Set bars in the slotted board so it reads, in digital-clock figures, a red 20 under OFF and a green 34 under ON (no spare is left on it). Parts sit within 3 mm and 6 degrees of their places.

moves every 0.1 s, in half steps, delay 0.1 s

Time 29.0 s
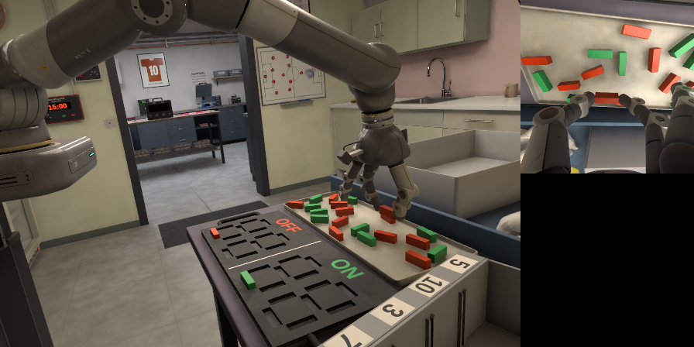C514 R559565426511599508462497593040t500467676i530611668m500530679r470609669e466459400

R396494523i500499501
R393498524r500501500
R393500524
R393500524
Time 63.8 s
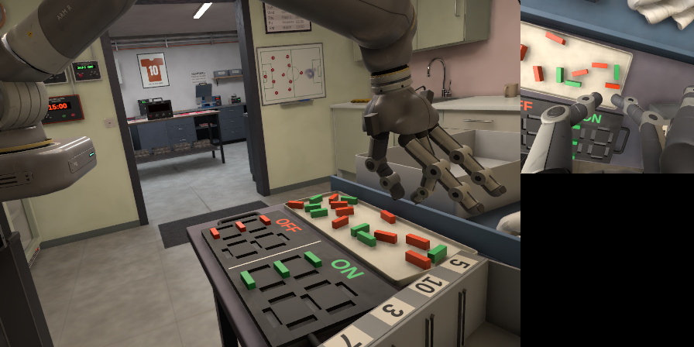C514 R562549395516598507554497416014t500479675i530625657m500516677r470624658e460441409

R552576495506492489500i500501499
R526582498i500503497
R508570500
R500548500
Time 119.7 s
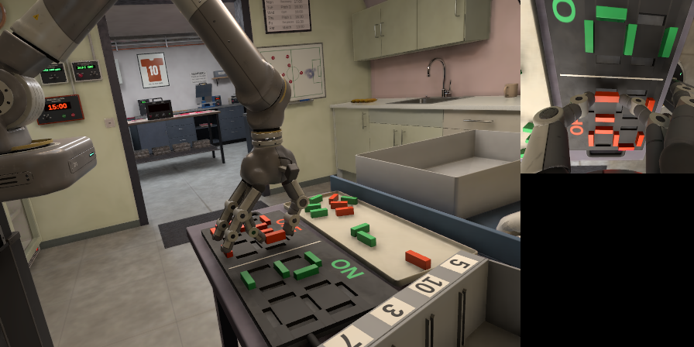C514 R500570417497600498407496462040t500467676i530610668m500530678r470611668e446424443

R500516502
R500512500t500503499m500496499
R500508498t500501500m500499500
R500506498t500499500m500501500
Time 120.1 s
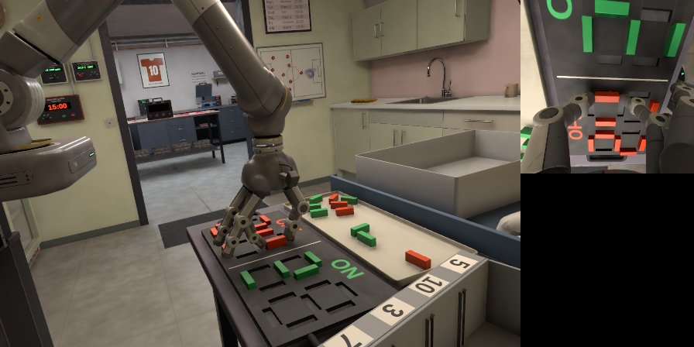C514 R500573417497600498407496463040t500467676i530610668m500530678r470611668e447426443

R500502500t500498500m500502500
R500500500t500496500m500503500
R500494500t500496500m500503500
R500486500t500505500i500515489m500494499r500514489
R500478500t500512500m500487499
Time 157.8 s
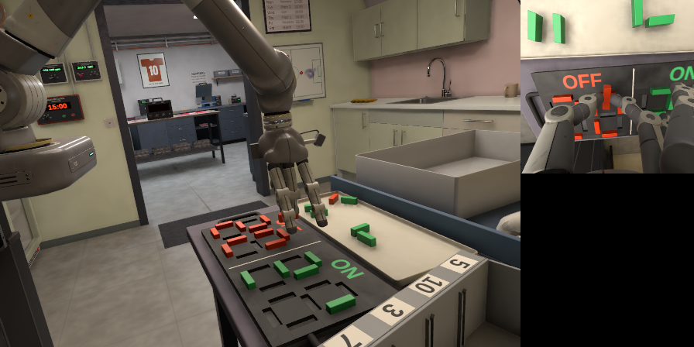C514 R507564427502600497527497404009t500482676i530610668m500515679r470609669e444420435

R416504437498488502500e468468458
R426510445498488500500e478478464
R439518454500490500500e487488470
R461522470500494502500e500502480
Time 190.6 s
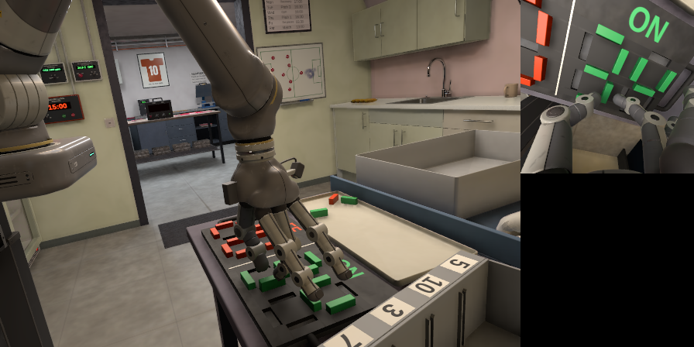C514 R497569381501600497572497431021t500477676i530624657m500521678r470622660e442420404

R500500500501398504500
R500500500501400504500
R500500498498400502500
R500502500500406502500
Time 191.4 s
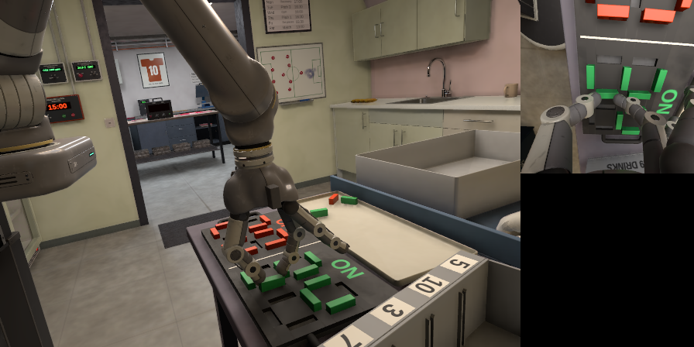C514 R497570381503600500592497538020t500477676i530624657m500521678r470622660e438422389

R498518500
R498516500
R498516500
hold
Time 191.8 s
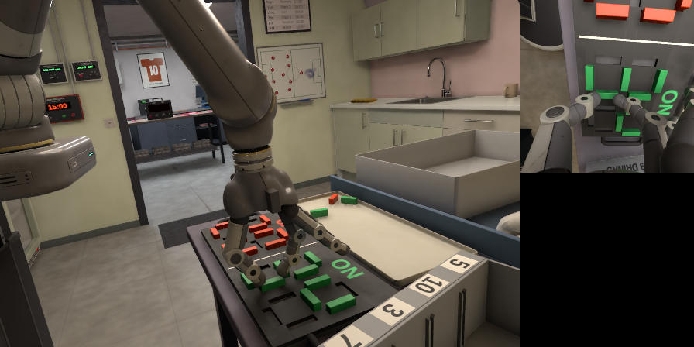C514 R497572381504600501592496538021t500476676i530624657m500520677r470622660e438422388

R498506500t500498500m500504501
R498496500t500493500m500509501
R498494502t500489500m500512501
Rm500510501
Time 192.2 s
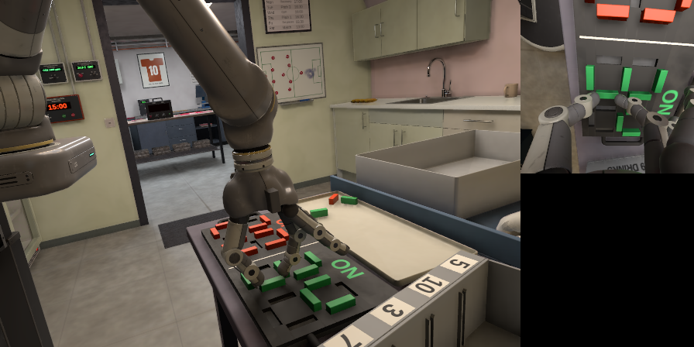C514 R497571381503600501593496538029t500473676i530624657m500525677r470622660e437422388

Rt500494500
hold
R500498498
R500488500
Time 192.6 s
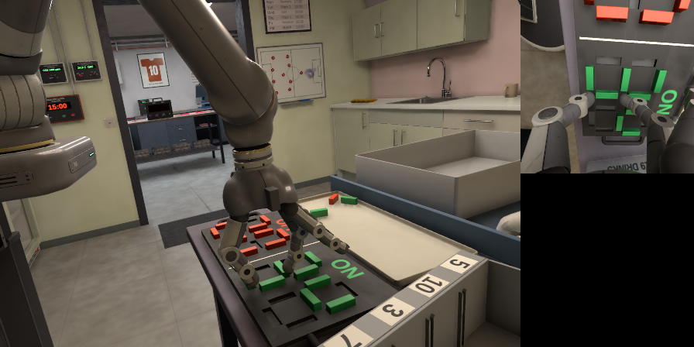C514 R497571381503600501593497537044t500466676i530624657m500532678r470622660e437422388

R503478505500498500500t500505500m500496500r500503497
R510478525500488500500t500512500m500488500
R520482545500478500500t500512500m500488500
R526488562500472500500t500502499m500497499r500503497
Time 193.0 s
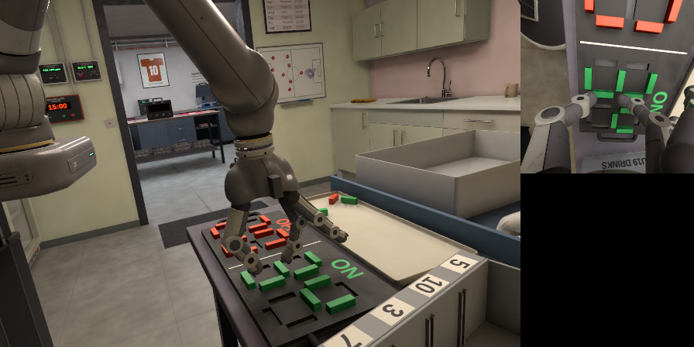C514 R499567385503600502590496543031t500472676i530624657m500526678r470621660e436420389

R530494569500466500500t500505499i500498502m500493498r500502498
R530500571500464500500t500501500i500501500m500498500r500504496
R530500571500464500500t500505499i500498502m500493499r500503497e521514514
R530500573500466500500t500507498i500493506m500490497r500499501
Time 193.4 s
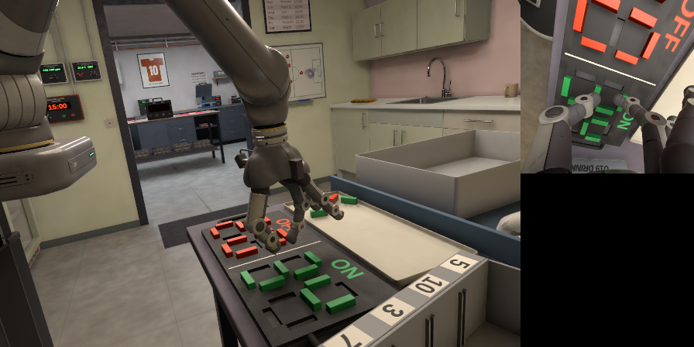C514 R505566400502600502576497565020t500476675i530625657m500520677r470620661e439421394

R529500574500466500500t500502501i500500499m500500501r500505496
R530500571500464500500t500501500i500502498m500499500r500505495
R530500571500464500500t500504499i500498502m500495499r500502498
R530500571500466500500t500500501i500502498m500503501r500505496
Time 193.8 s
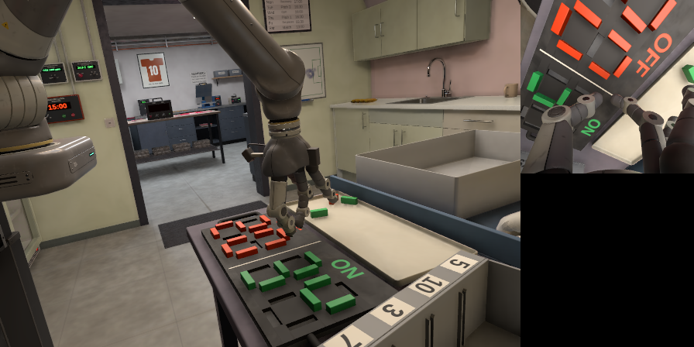C514 R512565416501600502555497583013t500480675i530623658m500516677r470621661e444424398

R530500571502466500500t500499501r500503497
R530500571502464500500r500505496
R530500571500464500500r500505496
R530500571500466498500i500501500
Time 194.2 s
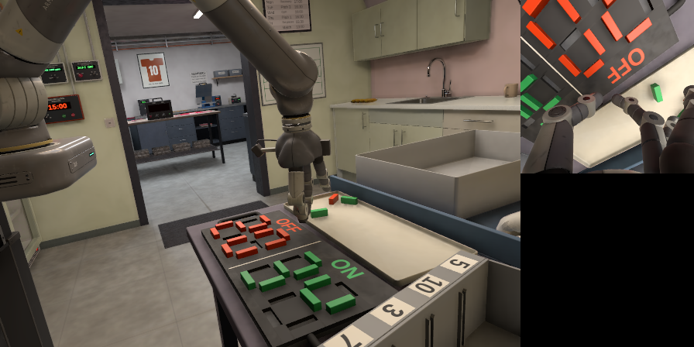C514 R519565432500600503530497595015t500480676i530624657m500518678r470621661e450429403

R530500573500466498500r500503497
R530500573500464500500
R530504569502464500500
R526508562502470500500
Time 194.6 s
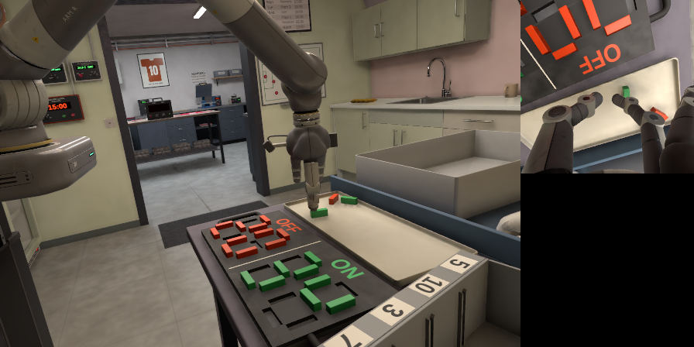C514 R526566448500600503503497600015t500480676i530625657m500518678r470625657e456434411

R519512551500476500500
R513514532500484498500
R507516515500492498500
R501512504
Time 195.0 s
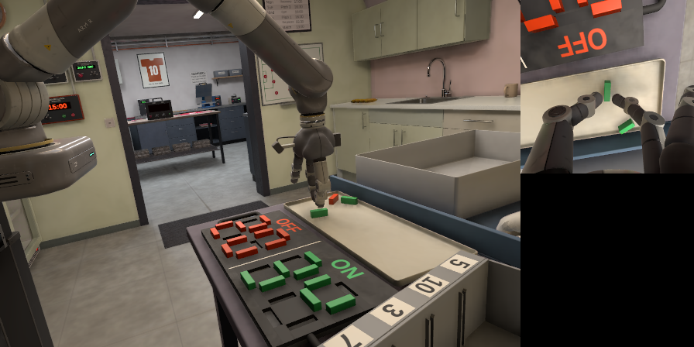C514 R529568458499600503487497599015t500480676i530625657m500519678r470625657e460441416

R500506500
hold
R500500498
hold
hold
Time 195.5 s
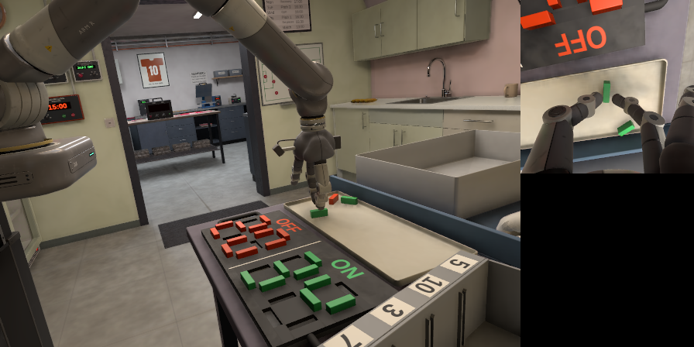C514 R530570458499600503487497599015t500480676i530625657m500519678r470625657e461442416

R500518500
R500534498
R500530498
R500514500t500504500m500496500
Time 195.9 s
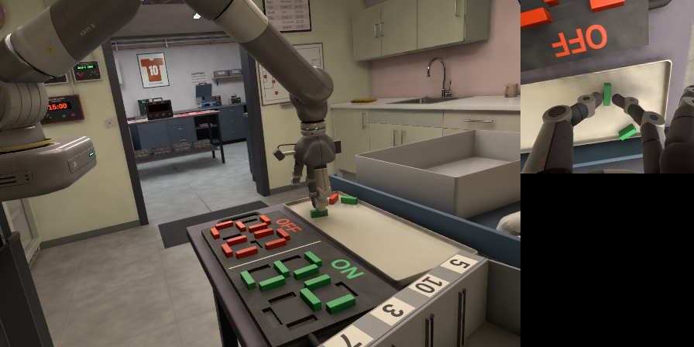C514 R529574458499600503487497599015t500480676i530625657m500519678r470625657e462444417

Rt500505500m500495500
Rt500505500
Rt500501499m500498499
Rt500503498i500497502m500494497r500495504
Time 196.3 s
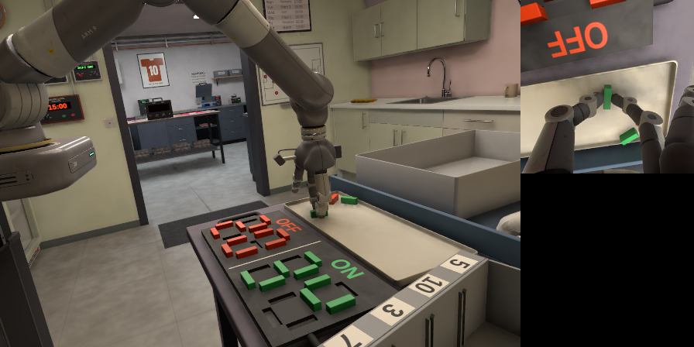C514 R530575458500600503487497599010t500483676i530625657m500516678r470625657e463445417

Ri500494505r500493506
Rt500504499i500493506m500494498r500493506
R500496500i500492506r500492506
R500486500i500492506m500495499r500492506
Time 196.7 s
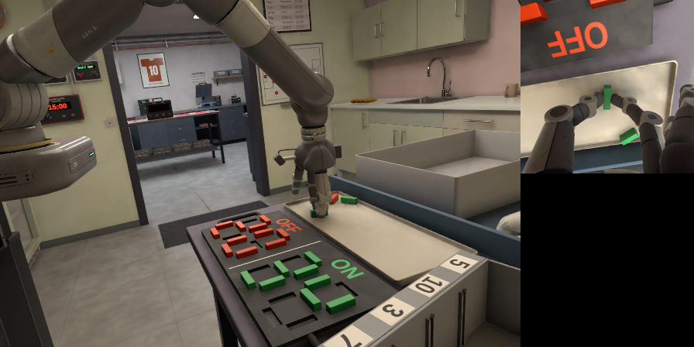C514 R530575458500600503487497599010t500483675i530620661m500515678r470619662e463445417

R499472496t500503499r500492506
R495454477500496500500i500495503r500494504
R489446451500494500500m500495498
R482460420500494500500e471464443
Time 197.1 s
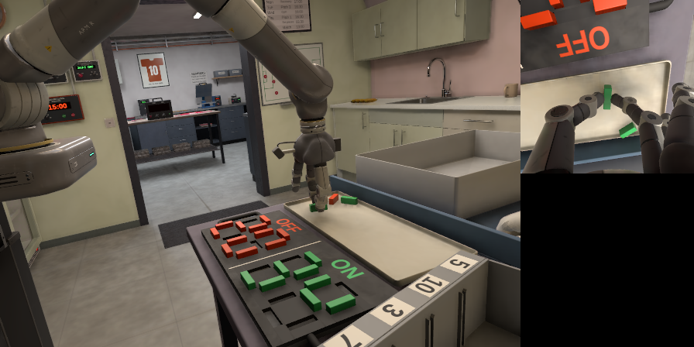C514 R529569456500600503485497599010t500483676i530611667m500516678r470610668e460441415

R478482400500494502500r500501499
R476494393500492502500
R476498393500492502500
R475500395500494500500
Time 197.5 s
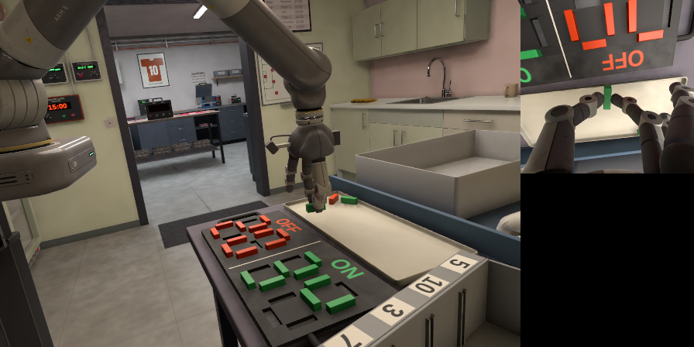C514 R525564435499600503480497598010t500483676i530609669m500516678r470609669e454434402

R476500393500494500500
R476500393500494502500
R476500393500492502500
R476500393498492500500
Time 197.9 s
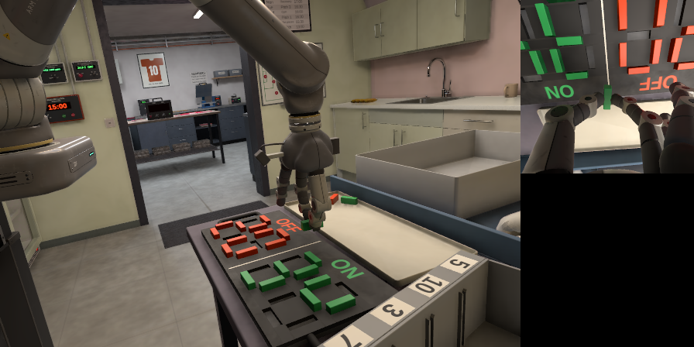C514 R519564412499600504475496597010t500483676i530609669m500516678r470609668e447431389

R476500393498494500500
R476500393500494500500
R476500393500492500500i500501499r500501500
R476500393500492500500
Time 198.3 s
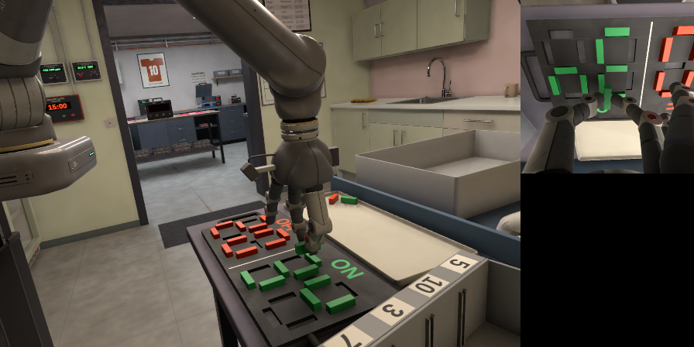C514 R514564388499600503470496595010t500483676i530609669m500516678r470609668e440431378

R477502396498494500500e469512452
R479510404498494500500e474518455
R482518418500494500500e484520463
R488524447
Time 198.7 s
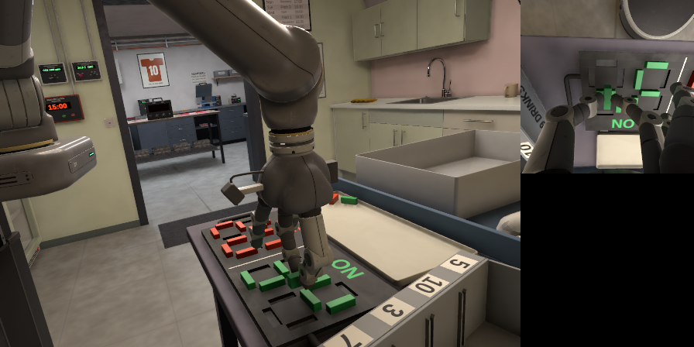C514 R509565365499600503464497593010t500483676i530610668m500516678r470611668e433433367

R495524479
R499516496
R502506500
R500502500
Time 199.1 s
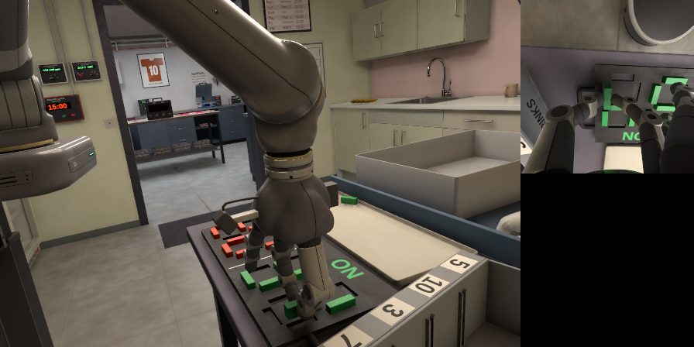C514 R507569357499600503463496593010t500483676i530610668m500516678r470611668e433437363

hold
hold
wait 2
R498508500
R498514498502500498500
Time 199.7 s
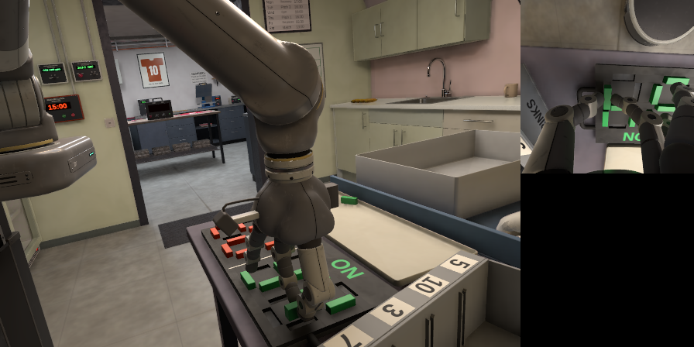C514 R507570357499600503463497593010t500483676i530610668m500516678r470611668e433437363

R498514498
R498510498t500502499m500497499
R498508500t500501500m500499500
R500508500t500499500m500501500
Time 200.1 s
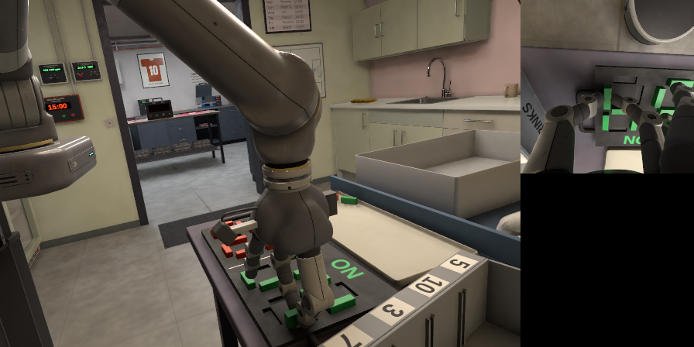C514 R507572357500600504463496593010t500483676i530610668m500516678r470611668e433438362

R500504500t500498500m500502500
R500496500t500496500m500503500
R501480504t500497500
R501468506498500502500i500503498r500503498
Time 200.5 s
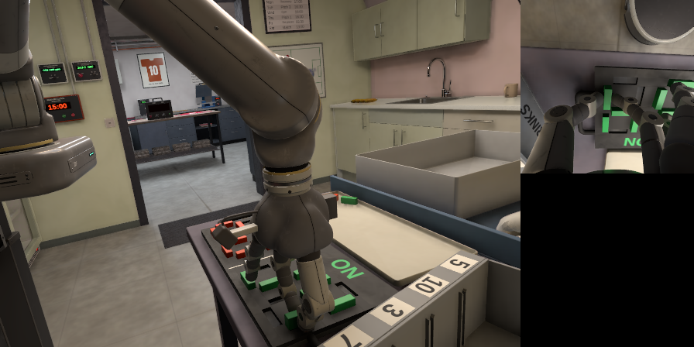C514 R507573357500600504463496593014t500481676i530610668m500518678r470611668e433439362

R501476504t500499500i500509494r500508494
Rt500499500i500510493r500511492
Ri500509493r500510492
Ri500507495
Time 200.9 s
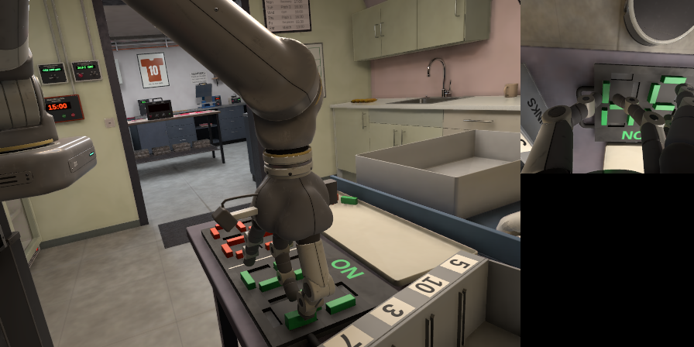C514 R507569358499600503463497593017t500479676i530617663m500519678r470617663e432436364

R500500500500506500500t500498500m500501500r500504497
R500500500498542502500
R500500500498582502500t500499500i500501499
R500498502498600502500r500501499
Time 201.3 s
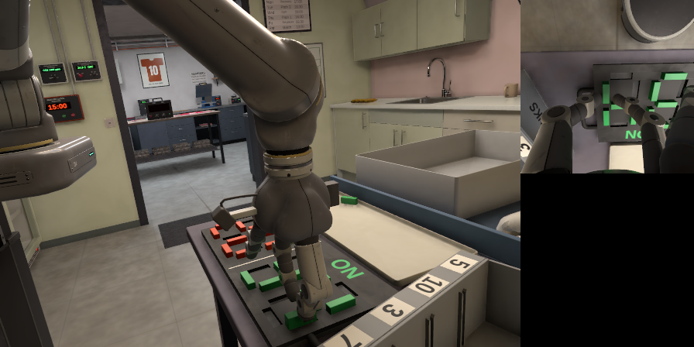C514 R507569358498600503476497597019t500477676i530624657m500520678r470624658e433436365

R500500500498600502500r500502498
R500500498498600502500
R500500500499602504500
R498500500499602504500r500503497
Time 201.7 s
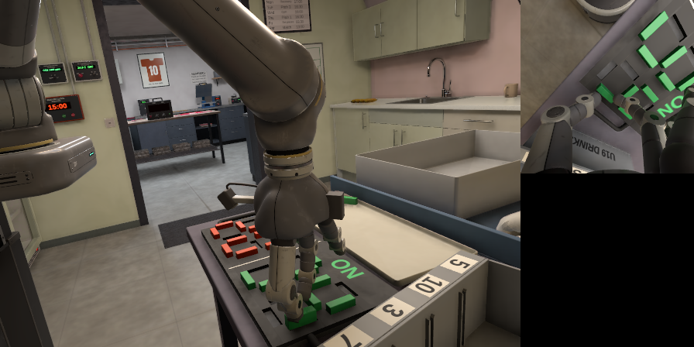C514 R507569358499600503551498586020t500477676i530625657m500520678r470622659e437433371

R500500500498592502500
R500508498497556497500e503496512
R500518498496518491500
R498518500
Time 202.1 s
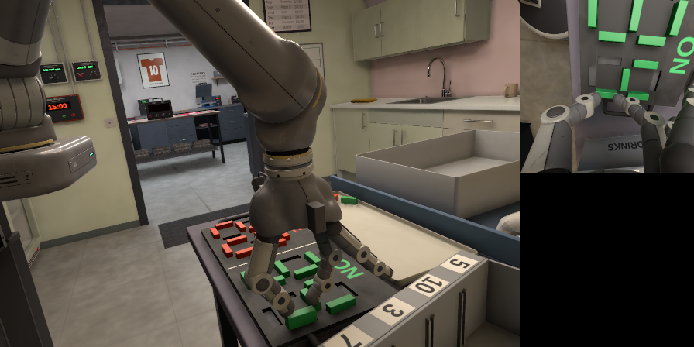C514 R507569357500600503592499538020t500477676i530625657m500520678r470622659e439431376

R498518500m500501500
R500522500
R498520500
Rt500499500
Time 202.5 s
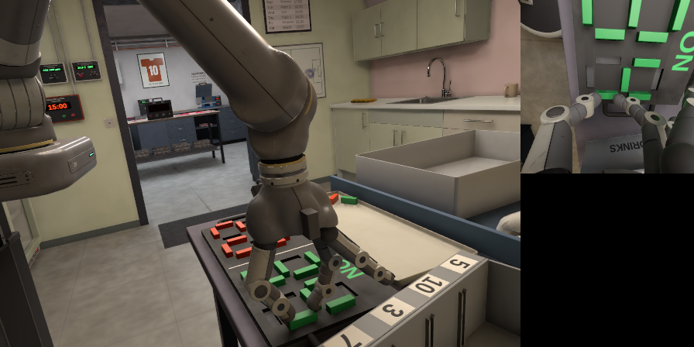C514 R507571357503600501593497537020t500477676i530625657m500520677r470622659e439432376

Rt500494500m500507501
R498506500t500485500m500516501
R498496500t500483501m500519502
R500492500t500488500m500519502
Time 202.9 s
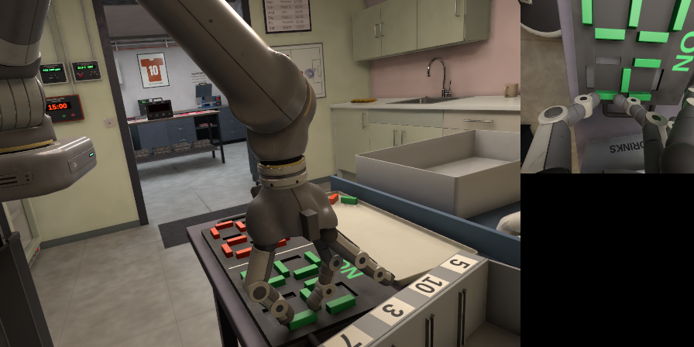C514 R507572357503600501593497537026t500473675i530625657m500522676r470622659e439432376

Rt500497500m500504500
Rt500502500m500497500
Rm500495500
Rm500496500
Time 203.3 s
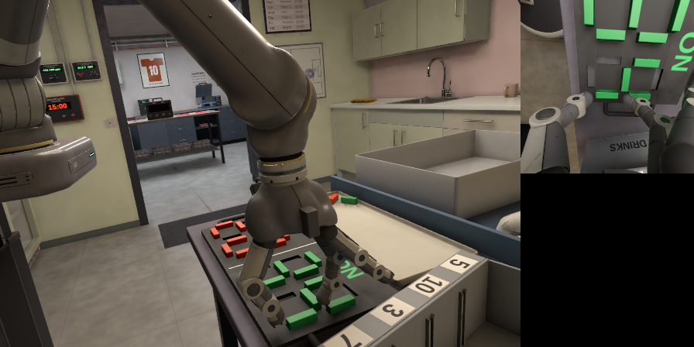C514 R507571357503600501593497538051t500463676i530625657m500537678r470622659e439431376

hold
R500490500
R500478500t500496500m500504500
R500456500t500488500m500513500
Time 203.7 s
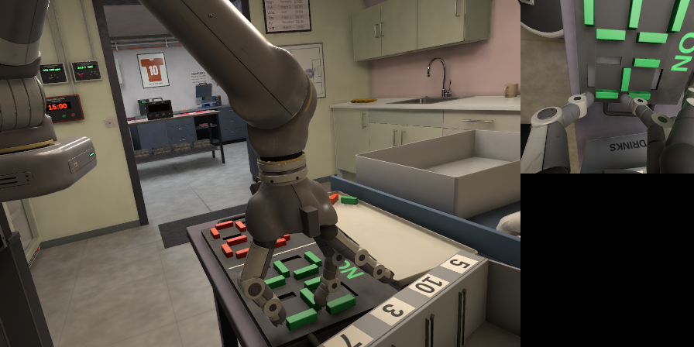C514 R507570357503600501593497538045t500465676i530625657m500533678r470622659e438431376

R500436500t500488500m500512500
R500418500498500502500
R500408502
R502406502498500502500
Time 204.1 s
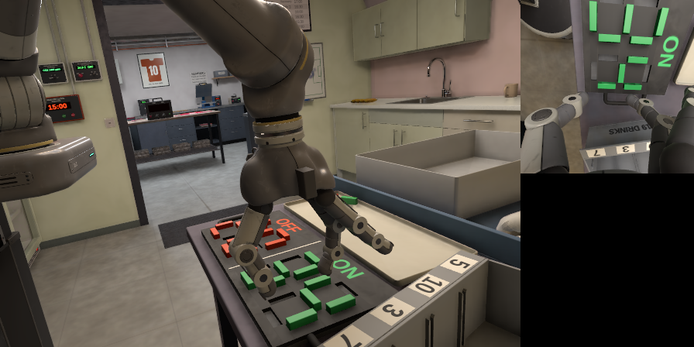C514 R507557357503600501593497538067t500454676i530625657m500544678r470622659e433423380

R500410500499500504500
R500424500
R500440500
R500460500500502502500
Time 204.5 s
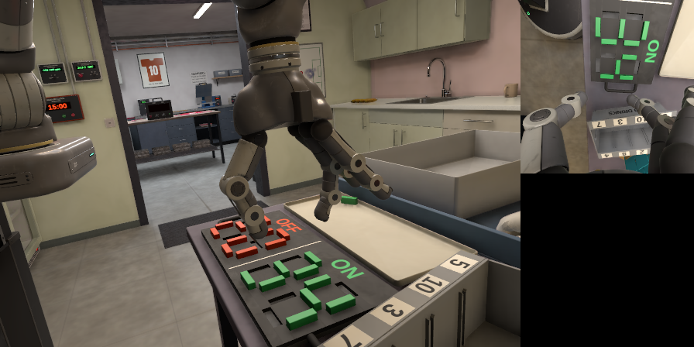C514 R507537357501600500593499538069t500453676i530625657m500545678r470622659e427415385

R500478500
R502492500500500502500
R502496500
hold
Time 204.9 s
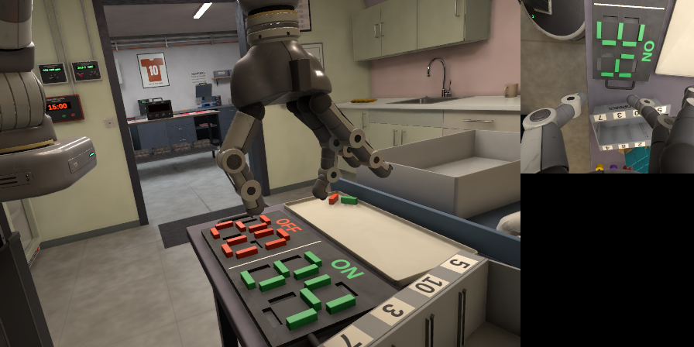C514 R507531357500600500593500537069t500453676i530625657m500545678r470622659e426414387

hold
hold
hold
hold
